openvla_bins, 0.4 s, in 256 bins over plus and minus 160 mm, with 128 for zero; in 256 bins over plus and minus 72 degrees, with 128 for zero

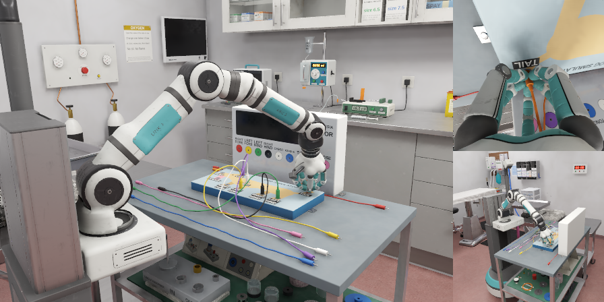R 288 124 1386, 9 79 60, 12 -61 79, 12, tips 0 -13 143, 13 -4 143, 9 11 144, -9 10 143, -12 -4 143. Base. Camera 537, -2 -97 -26

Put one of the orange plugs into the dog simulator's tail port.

128 127 128 128 128 128 0 128 129 127 127 129 127 128 127 127 129 127 127 130 128 127 128 128 128
